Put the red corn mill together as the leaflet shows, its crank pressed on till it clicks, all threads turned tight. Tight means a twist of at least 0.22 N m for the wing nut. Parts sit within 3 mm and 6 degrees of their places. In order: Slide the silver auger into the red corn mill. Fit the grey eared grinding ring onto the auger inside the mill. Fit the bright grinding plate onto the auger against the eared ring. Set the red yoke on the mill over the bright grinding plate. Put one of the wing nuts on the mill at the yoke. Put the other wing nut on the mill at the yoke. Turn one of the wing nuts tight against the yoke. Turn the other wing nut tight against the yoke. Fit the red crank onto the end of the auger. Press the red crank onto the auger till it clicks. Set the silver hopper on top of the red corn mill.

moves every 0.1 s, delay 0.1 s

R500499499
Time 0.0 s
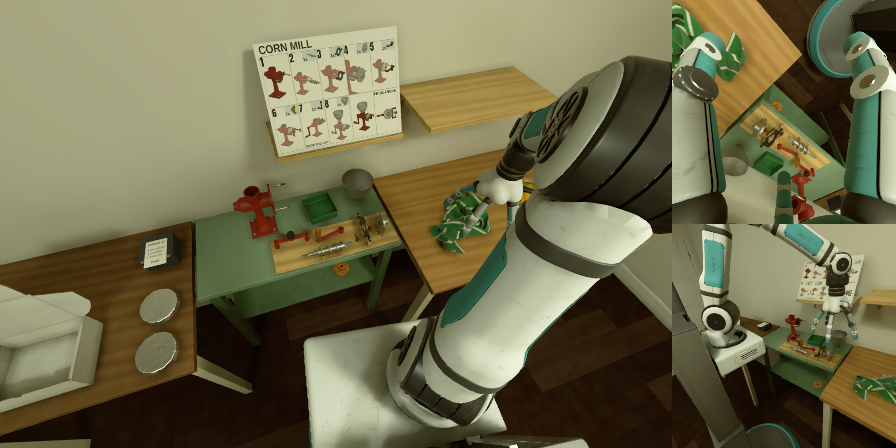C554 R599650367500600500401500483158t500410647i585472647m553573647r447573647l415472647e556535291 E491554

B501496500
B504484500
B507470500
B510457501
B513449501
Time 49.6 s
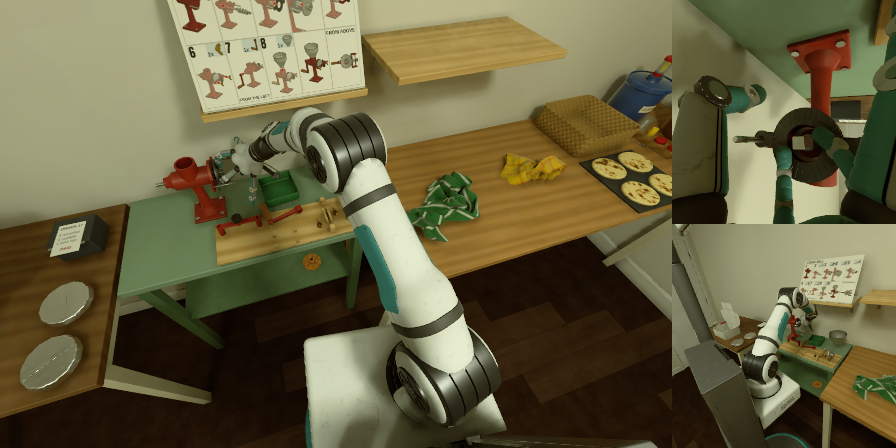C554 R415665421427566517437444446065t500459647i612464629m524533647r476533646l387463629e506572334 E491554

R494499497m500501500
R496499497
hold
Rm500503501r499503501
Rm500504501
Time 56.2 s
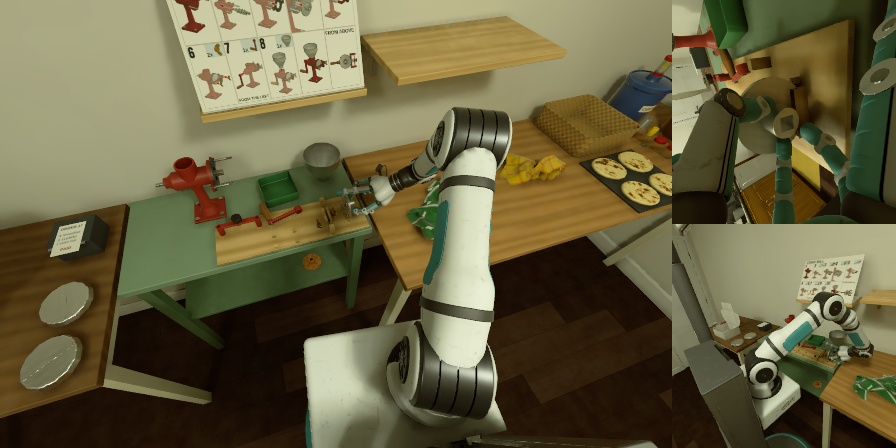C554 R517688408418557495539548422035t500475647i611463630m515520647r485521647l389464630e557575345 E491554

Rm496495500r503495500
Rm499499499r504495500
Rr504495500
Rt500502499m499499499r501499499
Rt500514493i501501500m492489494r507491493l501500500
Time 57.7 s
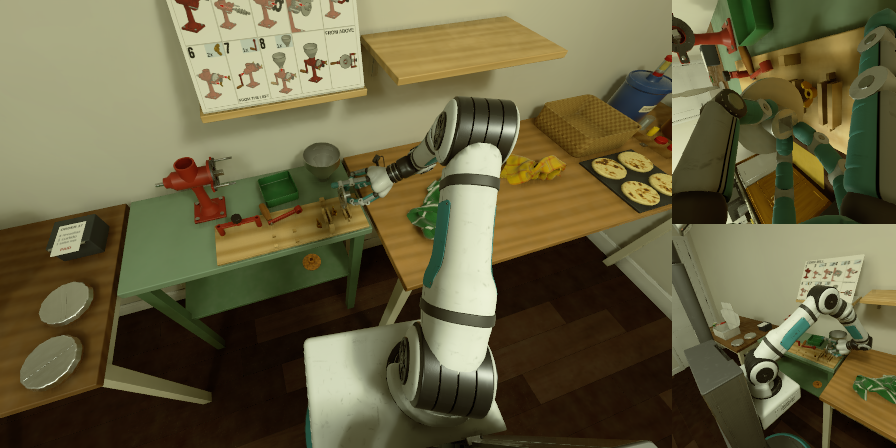C554 R511676407418556493539548422023t500477645i601468640m510515646r490514646l400467640e553568340 E491554

R449490493500497502500
R449493494500498502500
R449494496500498503500i496501502
R449495501500498503500i494502503
R450494507500499503500
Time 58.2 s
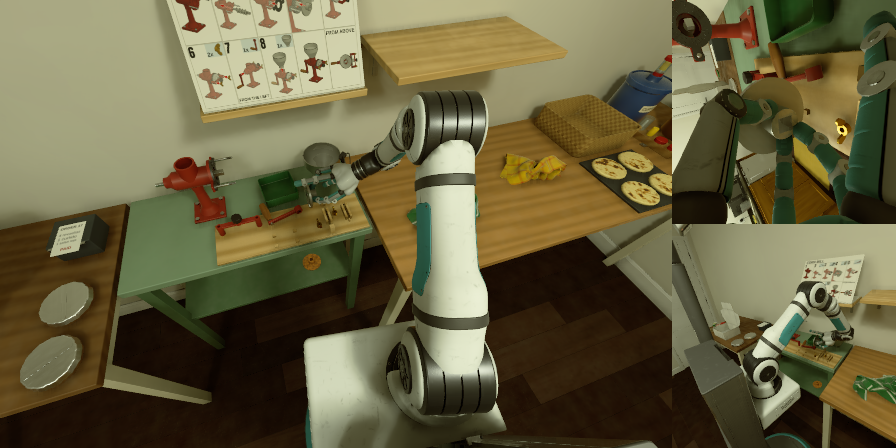C554 R483671404416554489542550424023t500477645i599468640m510515646r490514646l400467640e540565339 E491554

R453492516501500504500i494502503m484475480r515475480
R456490524501500505500t500529481i495502503
R458489527502501504500
R459487527503501504500
R458486522503501503500
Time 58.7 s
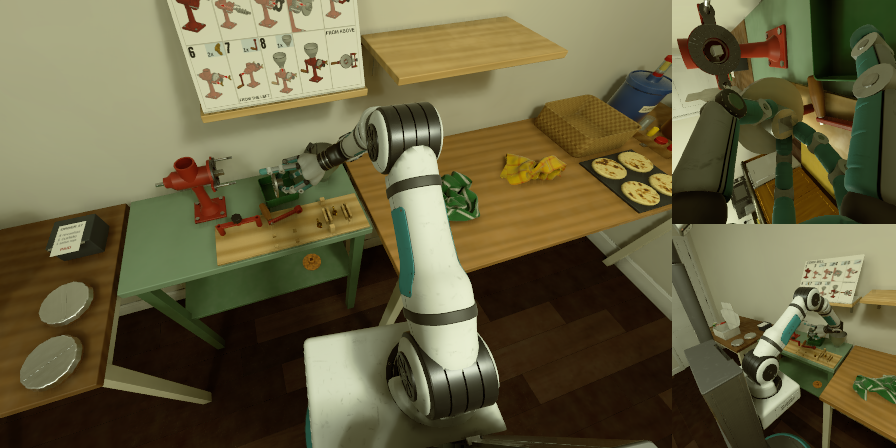C554 R456667413413549489539553425023t500476645i590471645m510515646r490514646l400467640e528572342 E491554

R457487516503502502500
R458488509503502501500
R462491504503502501500
R469492501503502501500
R475494499
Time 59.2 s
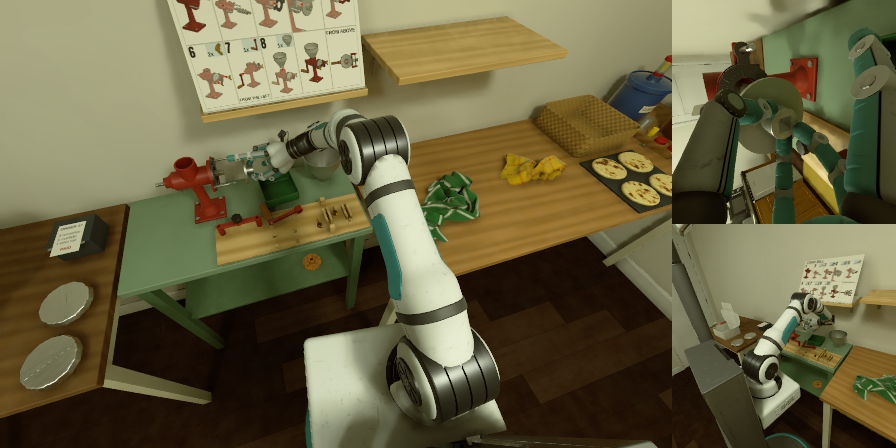C554 R432662421412547493537557427023t500476645i589471645m510515646r490514646l400467640e517579343 E491554

R480495499501501500500
R486496499501501500500
R493496499
R499497499m484474480r514474480
hold
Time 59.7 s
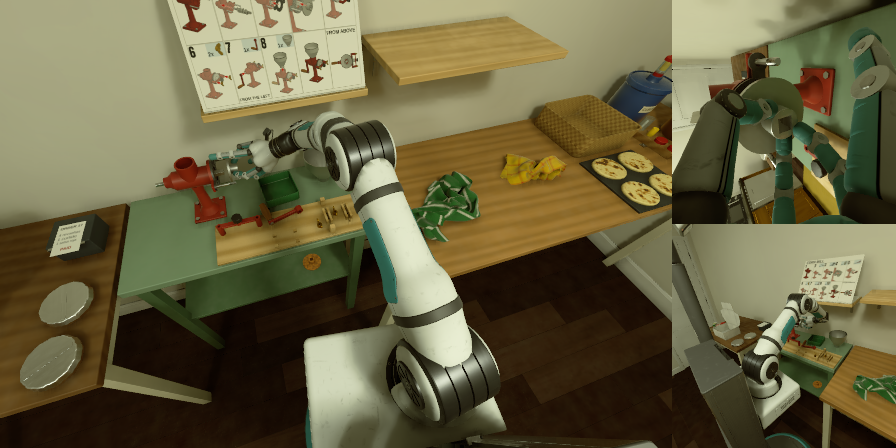C554 R422661421412547495536559427023t500476645i589471645m510515646r490514646l400467640e513580342 E491554

hold
hold
Rm486479483r516474478
R503497499
hold
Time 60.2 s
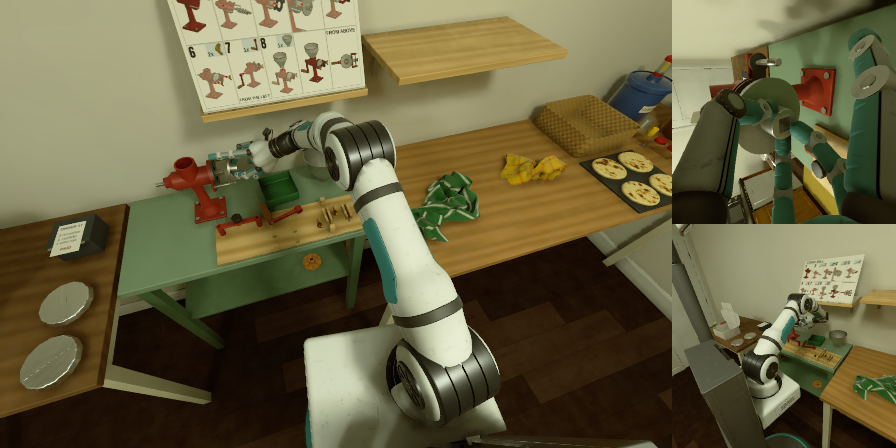C554 R422661421412547495536559427021t500477645i589471645m509511645r489514647l400467640e513580342 E491554

hold
Rm485480483r516473477
hold
R501498498501500500500
R500498497504500496500
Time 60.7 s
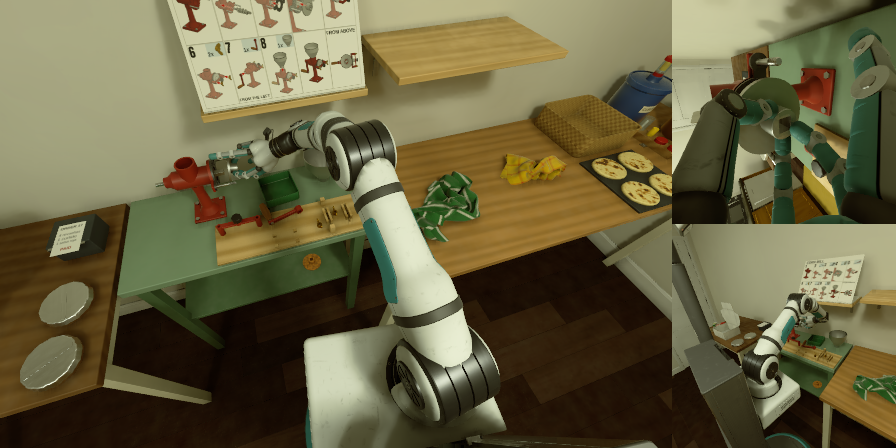C554 R422660421412547495536559428021t500477645i589471645m509511645r488514647l400467640e513580342 E491554

R499498497507500492500
R498499496508499491500
R498499496508499492500
R499498497505500495500m485481484
hold
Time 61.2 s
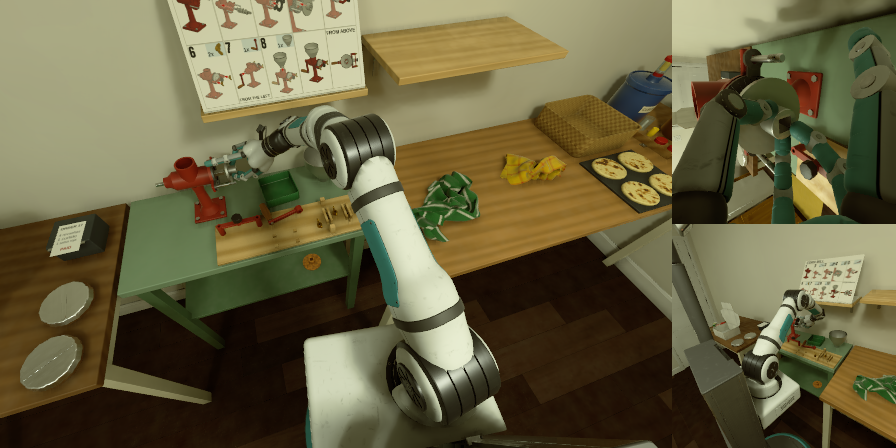C554 R421661420419559501544562436021t500477645i589471645m509511645r488514647l400467640e511575338 E491554

hold
hold
R502498500501500500500t499528482r517472476
R501499500
R499498499501500500500
R498498498t499528482m485482485
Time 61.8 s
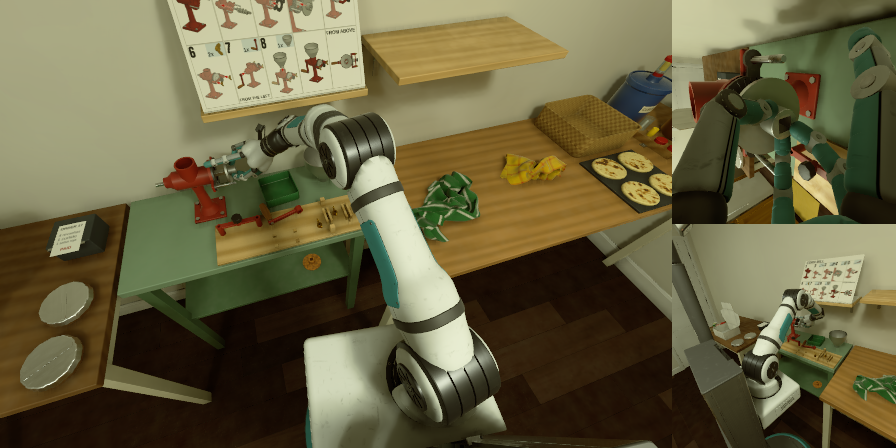C554 R421661420420560502545563436021t500477645i589471645m508511645r488514647l400467640e511574338 E491554

R498498497500500500500
R498498497
R497498498
R497498498t499528482r518472475
R497498498
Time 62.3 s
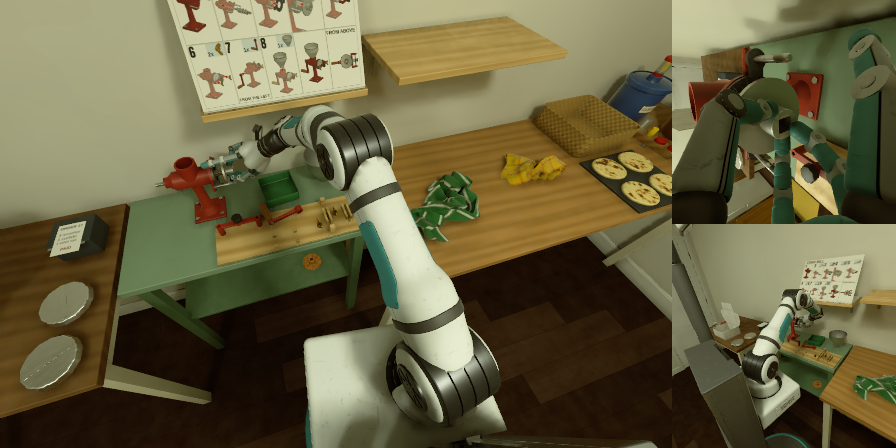C554 R419661419420560502545563436021t500477645i589471645m508512645r488514647l400467640e510574337 E491554

R497498498
R496498497
R495498497t499528482m486483486r519472474
R494498496
R494499496
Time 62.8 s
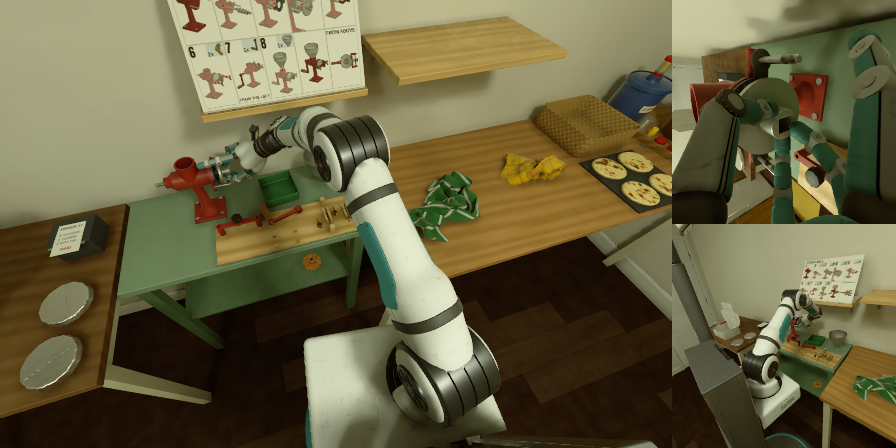C554 R416661419420560502545562436021t500477645i589471645m508512645r488514647l400467640e508575337 E491554

R494499496
R495499497
R497499497t499528482m486484486r519471473
hold
hold
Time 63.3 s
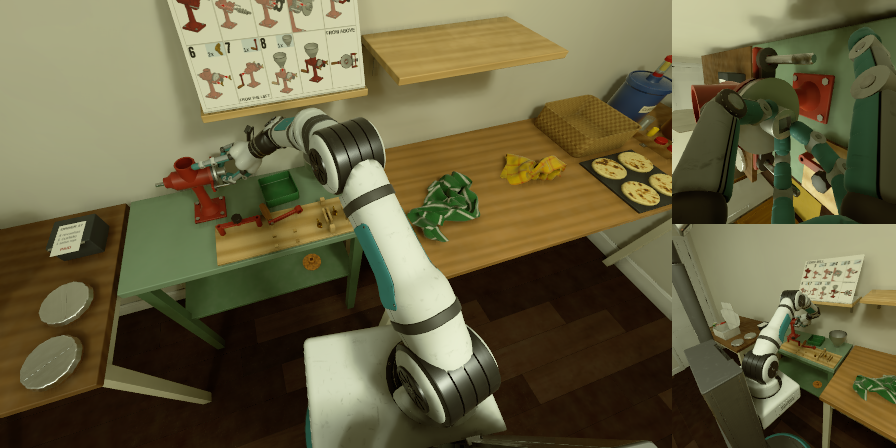C554 R413661418421561502546562436021t500477645i589471645m508512645r488514647l400467640e507576337 E491554

R500499499t499515492m493492494r511484488
Rt500501500m500499500r501500500
R500498500t500499500m500501500r500501500
Rm500501500
R500499500t500499500m500501500r500499499
R501499500r499499499
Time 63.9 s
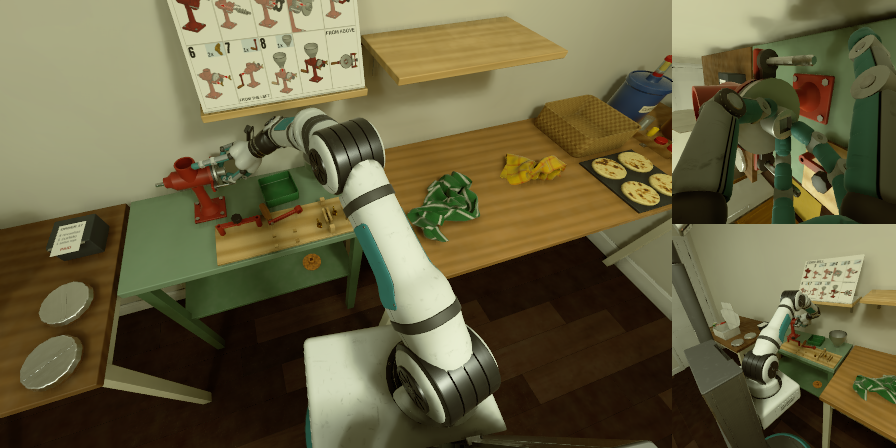C554 R412661418420561502546562436025t500475646i589471645m509513645r487516648l400467640e507576337 E491554

R506499501t500499500m501500500
R512499503
R516499504
R517500505t500501500r502499499
R511500503t500502500r503499498
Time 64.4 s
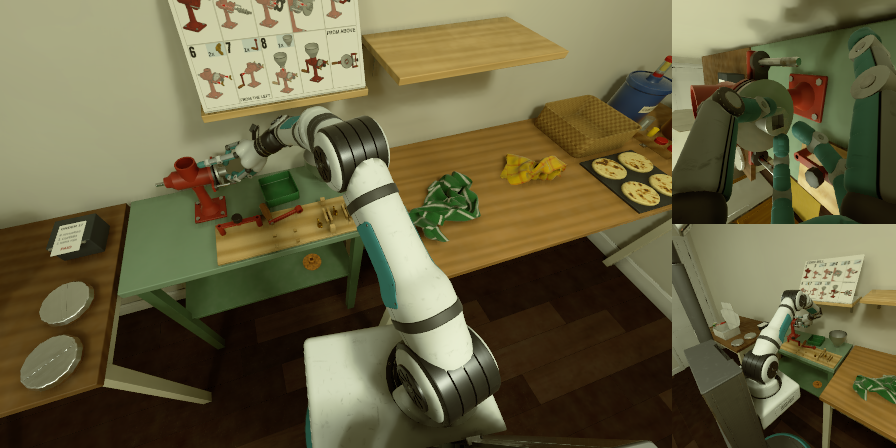C554 R417661420420560502545562436027t500474646i589471645m510513645r485516647l400467640e509576338 E491554

Ri509497495m502503500r501502499l495499496
R501498498i513496492m503506501r499504500l493498495
Ri513496492m504506501l490497492
R501498499t500500501i513496491l492497493
R500499501500499502500i511496491m502502501r500502500l494498494
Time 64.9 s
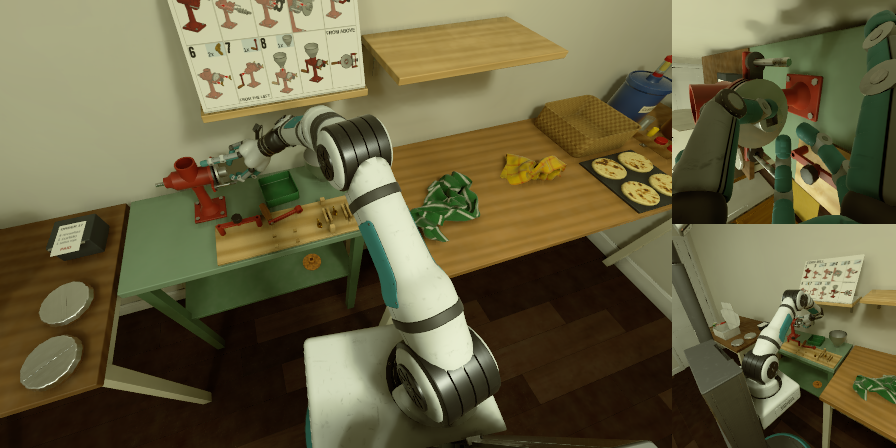C554 R419661420420560502545563436030t500476646i601467638m513518646r486518647l393465634e510575338 E491554

R498499501499498503500i509497492r500501500l496499496
R498498501499498504500i506498495
R498498501499499504500
R498498500
R497499499
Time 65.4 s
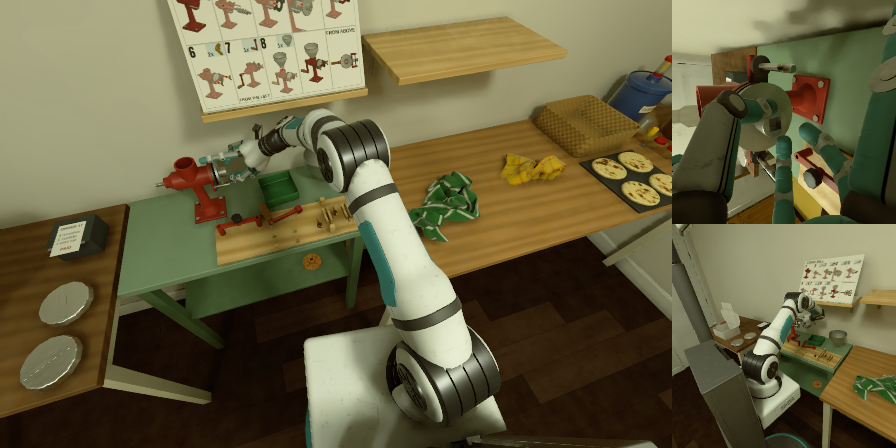C554 R417661421417556499543564437032t500476647i613464629m514520647r486520647l388464630e510578340 E491554

R497499498
R498499498
hold
hold
hold
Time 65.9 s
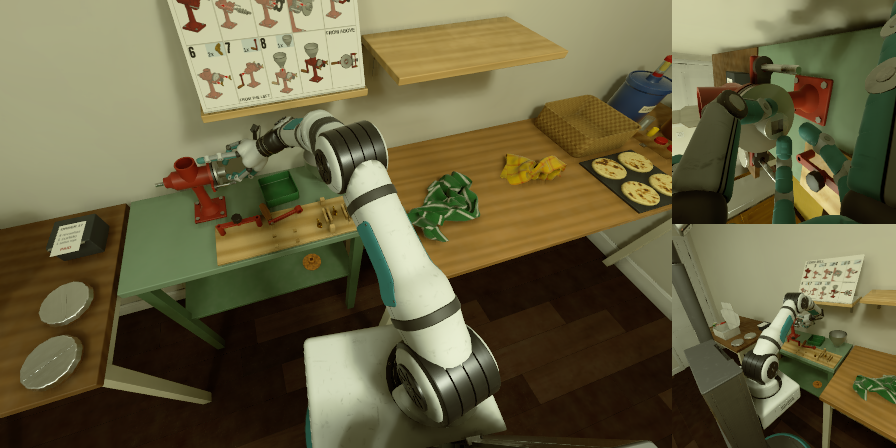C554 R416661421417556499543564436033t500476647i613464629m515520647r486520647l388464630e509579340 E491554

hold
hold
hold
R511499501t500496500m502503500r498502500
R521502503499500500500t500493500m504506500r496505500
R526507499497504498500t500493500m504506500r496506500
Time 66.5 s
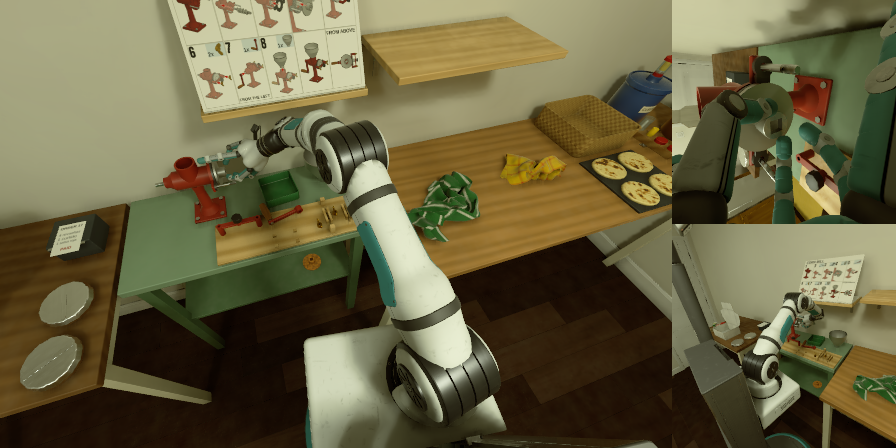C554 R417661421417556500543564437033t500475647i613464629m515520647r485520647l388464630e510579340 E491554

R525511492495507495500t500495500
R522510484494510492500
R518507478493511489500
R515500472493511488500
R513496469492511487500
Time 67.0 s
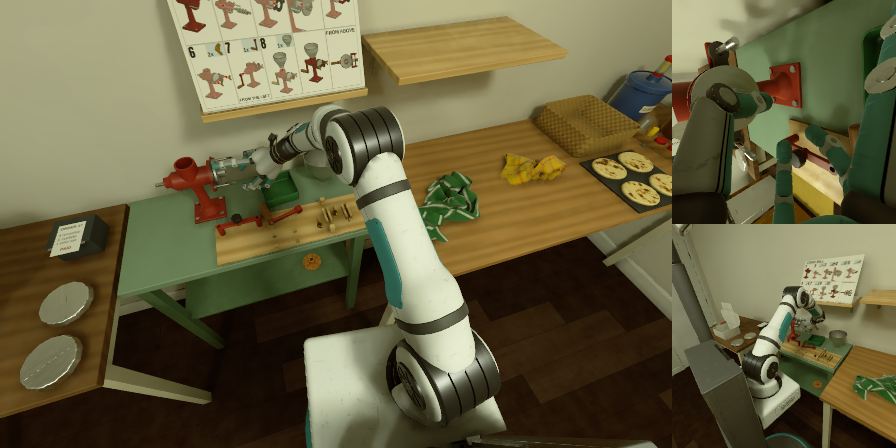C554 R429667416424565505540553425048t500468647i613464629m519526647r481526647l388464630e513569335 E491554

R511494467492511487500
R509494467492510488500
R506496467491510488500
R503499470491511488500
R498503474491510490500
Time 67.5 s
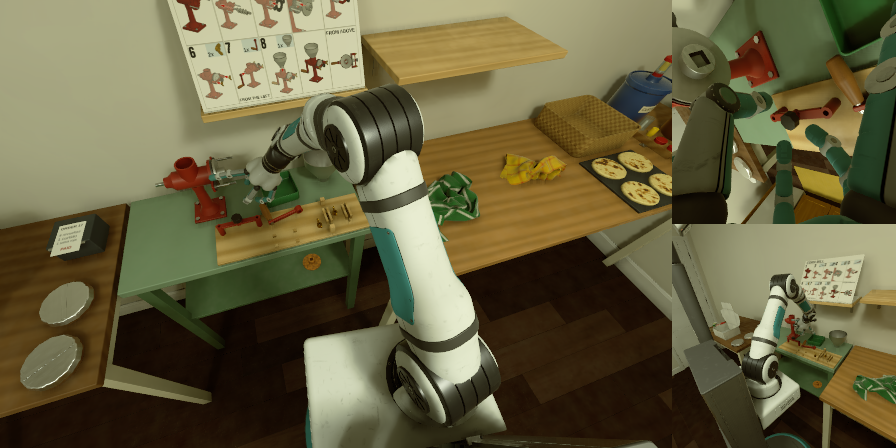C554 R435665399443582508532532411048t500468647i613464629m519526647r481526647l388464630e513555322 E491554

R494507478492510491500
R489512483494509492500
R485513487495507494500
R484512492496505496500
R486510496498504498500
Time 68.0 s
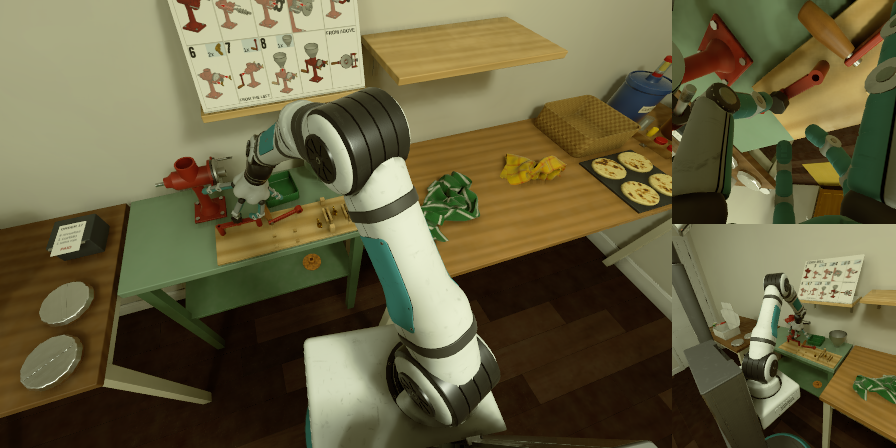C554 R431671388458591505520515403048t500468647i613464629m519526647r481526647l388464630e508555318 E491554

R493505498
R499501499
hold
hold
R497506500
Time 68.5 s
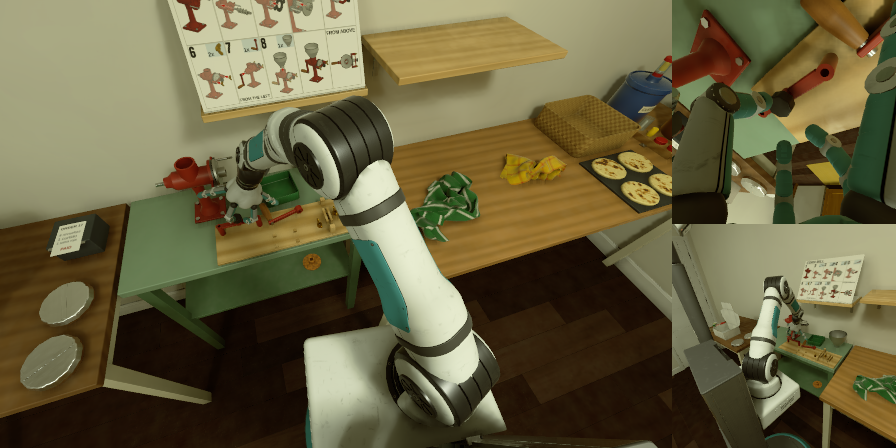C554 R427674387460591505517513402048t500468647i613464629m519526647r481526647l388464630e505558319 E491554

R494513500
R492516500499500500500
R493516501
R495513501
R497508500
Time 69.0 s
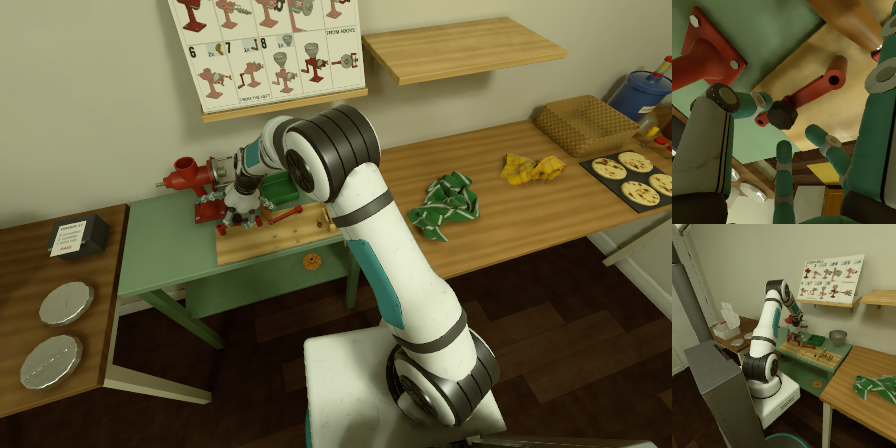C554 R423681388460592504517512402048t500468647i613464629m519526647r481526647l388464630e501562322 E491554

R498504499
hold
R501498499
hold
Rt500502500m499498500r501498500
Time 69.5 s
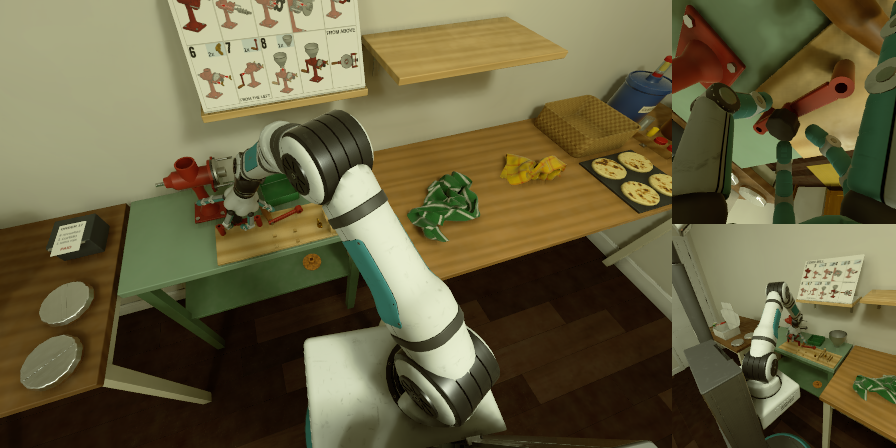C554 R422684388460592504517512402048t500468647i613464629m519526647r481526647l388464630e500564323 E491554

Rt500505500m497496500r503496500
Rt500505500r503496500
Rt500505500m497496500r503496500
Rt500505500m497496500r503495500
Rt500505500m497496500r503496500
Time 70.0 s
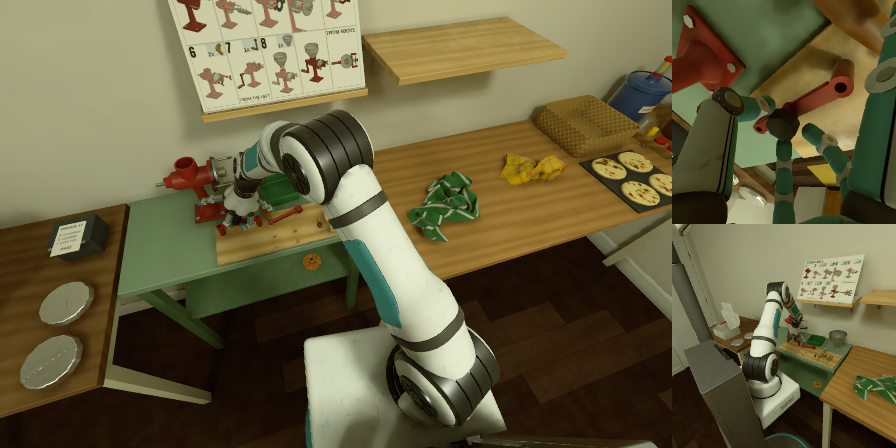C554 R422683388460592504517512402038t500473647i613464629m516522647r484522647l388464630e500564323 E491554

Rt500505500m497496500r503495500
Rt500503500m497496500r503495500
Rt500499500m498498500r503495500
R501499499500501500500t500508496m496495497r504495497
Rt500521488i497501502m490486490r511487490l504501503
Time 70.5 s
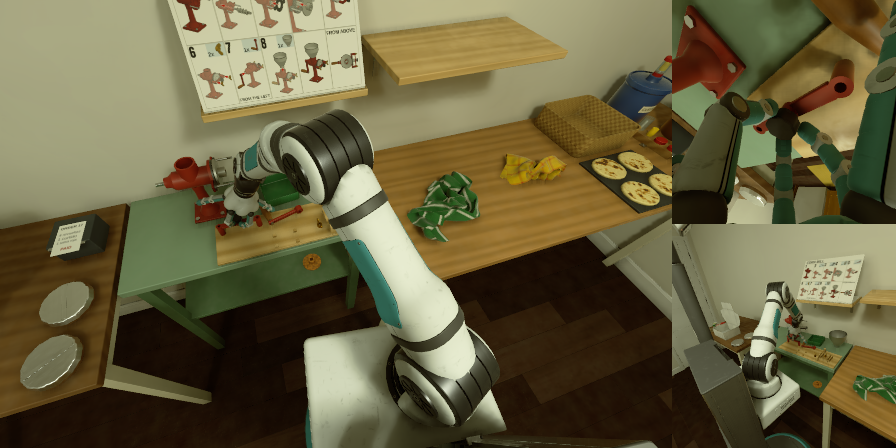C554 R422683388460591504517512402029t500476648i613464629m513518647r487517648l388464630e500564323 E491554

Rt500532479i494502505m485479483r516480482l506502505
R501497499t500532477i494502505m484477482r517477481l506502505
R501490499t500531478i494502505l506502505
R501481499i494502505l506502505
R502471497500500501500t500530479i494502505m484477482r515476481l506502504
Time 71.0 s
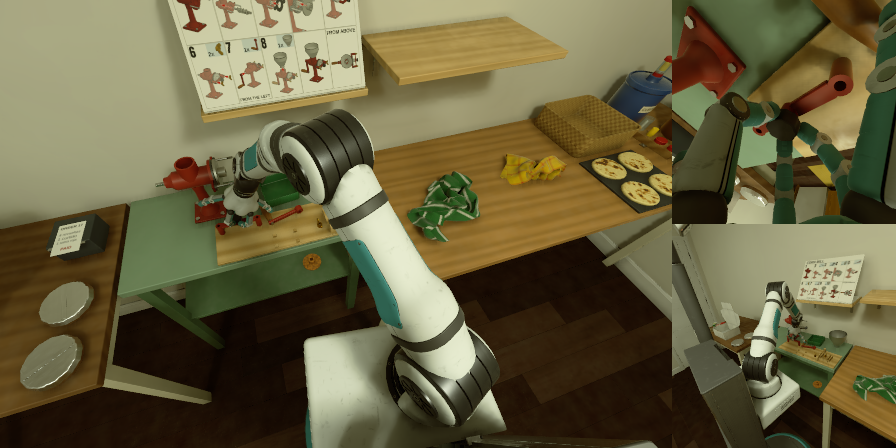C554 R422682388460592505516512402025t500480646i606466635m512517646r489517646l394466635e500564322 E491554

R504464494499501501500i494502504l506502504
R507457487498504502500i494502504l507502504
R509454481496507503500l507502504
R512455476493509505500i495501503l506502504
R513458474491511506500l505502503
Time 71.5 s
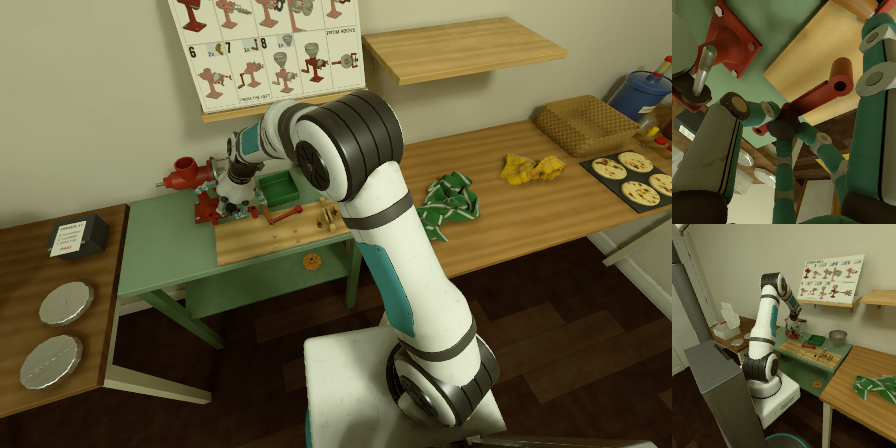C554 R424662383457590504510509401025t500480646i598468641m512517646r489516646l403469641e507552313 E491554

R513464476490512506500i496501502l505502503
R512470481489513507500
R511477488488513507500
R510482493487512506500i498501501l502500501
R508487498487511506500
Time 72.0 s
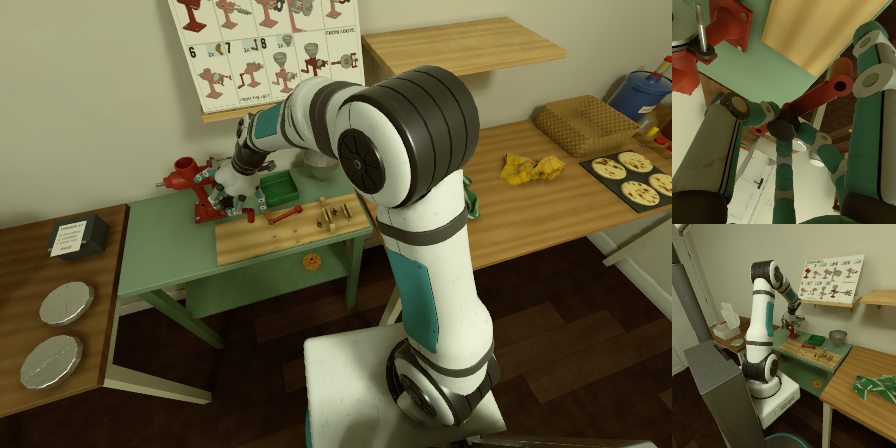C554 R430644372447585499486490402025t500480646i593470644m512517646r489516646l409471645e518542303 E491554

R508491503487511507500
R507494507487510507500i498501501
R507496511487510507500
R506498514487510507500
R506501516486510508500
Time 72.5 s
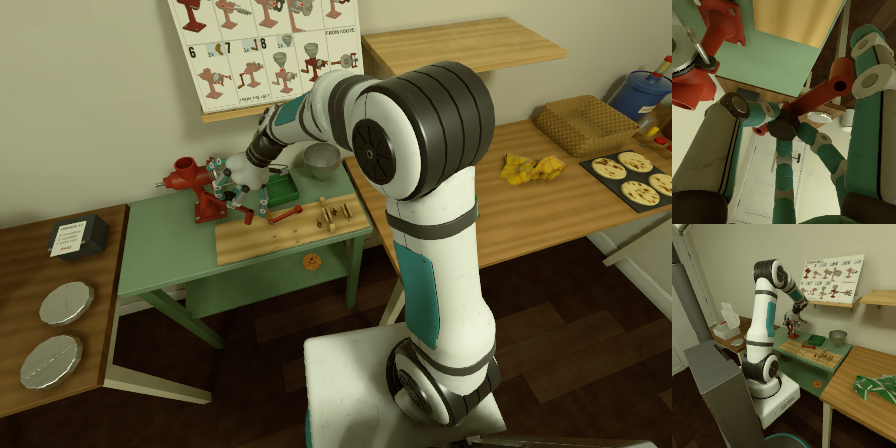C554 R433640374436576490469463412025t500480646i591471645m512517646r489516646l411471645e521542306 E491554

R506503519486510508500
R506504522487509508500
R506505523487509509500
R506507523487509510500
R507508524488510510500
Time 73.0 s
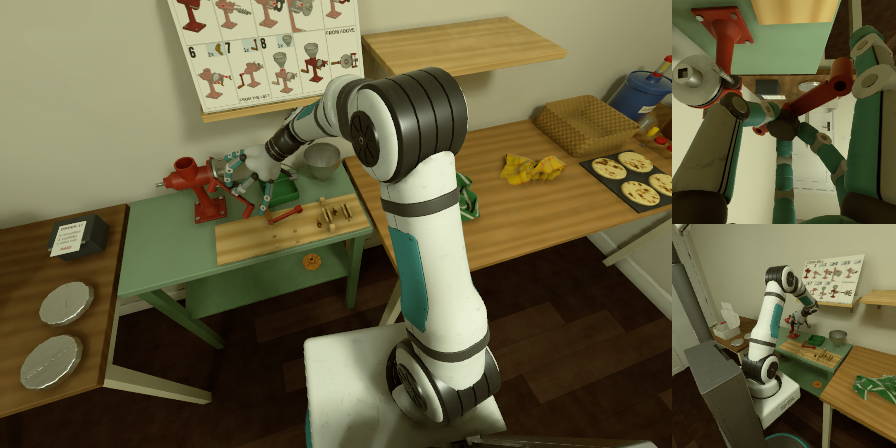C554 R435642386423562485462437432025t500480646i590471645m512517646r489516646l411471645e521549317 E491554

R507508525488510509500
R507509524488510509500
R507510524488510510500
R506510524488510510500
R506510524488510509500
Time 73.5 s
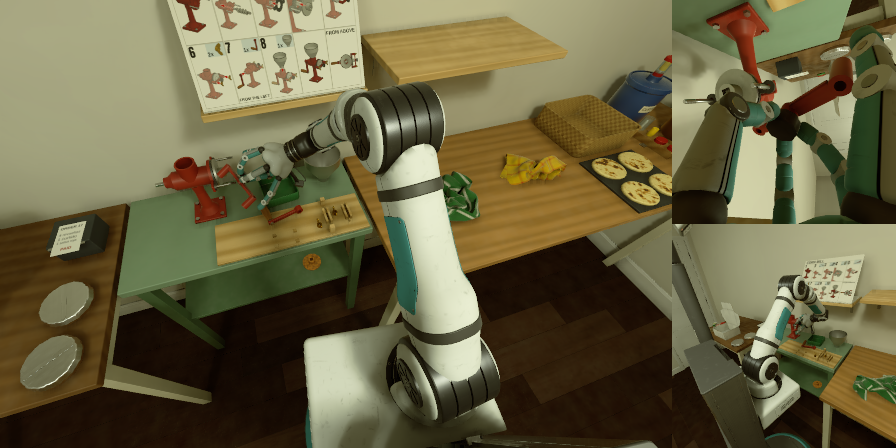C554 R438647400411544488465417457025t500480646i590471645m512517646r489516646l411471645e522559330 E491554

R505511523488511509500
R504511522488511509500i499500500m485476482r515475480
R503512522487510508500
R502511522487510507500
R501511519489509507500
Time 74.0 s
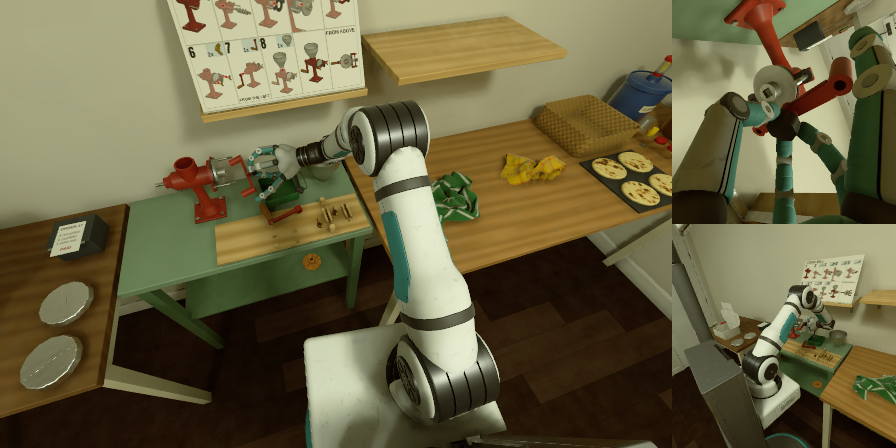C554 R439654413404527497473405485025t500479646i589471645m512516646r489516646l411471645e522571340 E491554

R500510517490507506500
R498509515491506505500
R498507513493505504500
R498505509494504503500
R499503507495503502500
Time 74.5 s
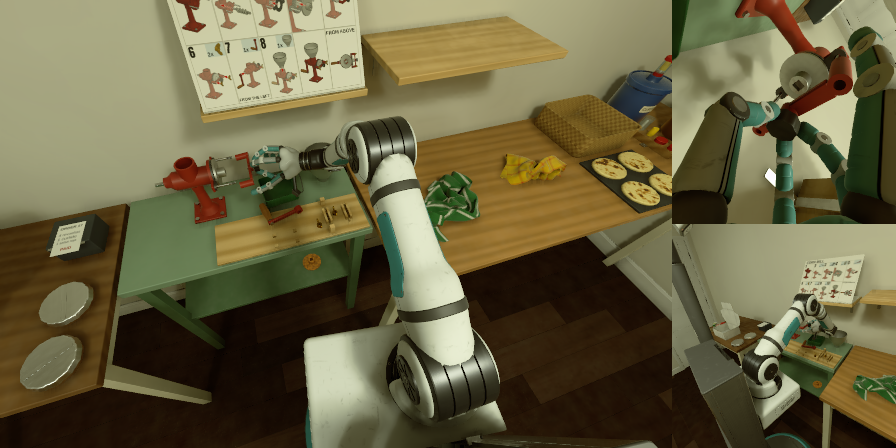C554 R438660423402518506482402506025t500479646i589471645m512516646r489516646l411471645e521581346 E491554

R500501503
R501499500500501501500
hold
Rt500530480r514475481
hold
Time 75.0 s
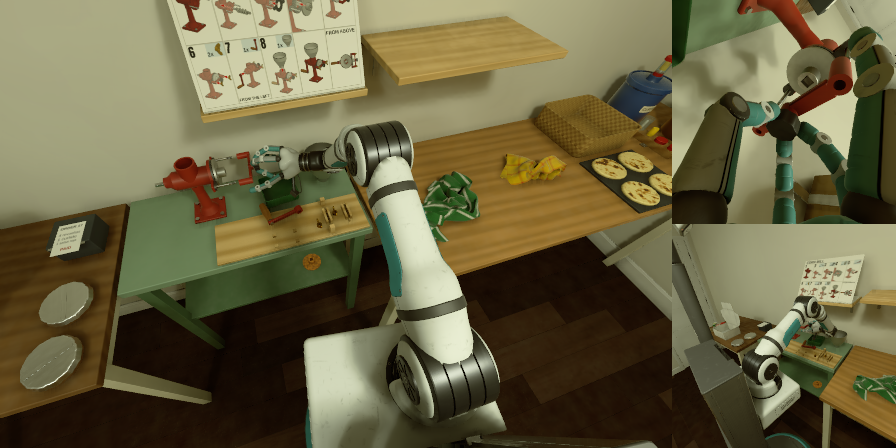C554 R437661425402516508485402510025t500479646i589471645m512516646r489516646l411471645e521583347 E491554

R499498499499498501500
R497498498498497502500
R497498498498497503500
R497497498498497503500
R497497499
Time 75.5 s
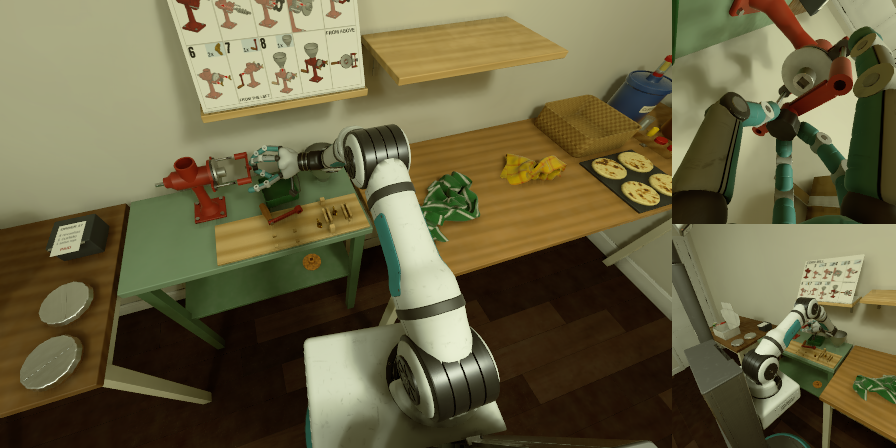C554 R436661425401514504487402513025t500479646i589471645m512516646r489516646l411471645e521585348 E491554

R497498498
R497499498
R497498498
R498498498
R497498498
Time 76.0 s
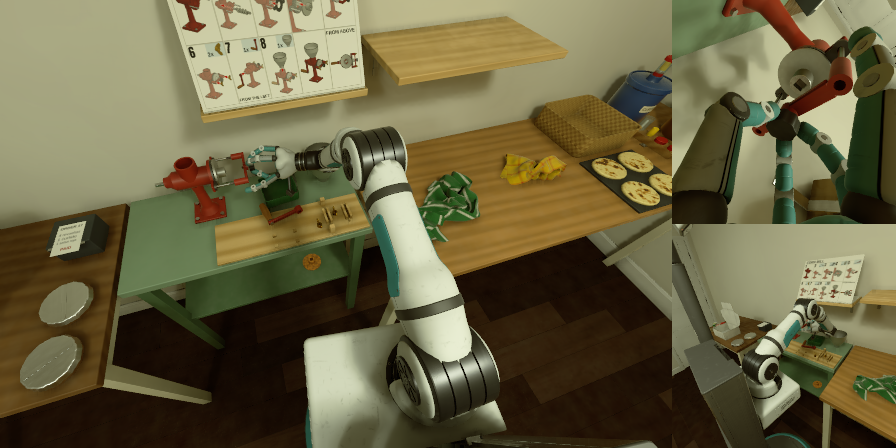C554 R433660424401513503488402513025t500479646i589471645m512516646r489516646l411471645e519587348 E491554

R494498497
R490498495
R487498494
R485498494
R485499494
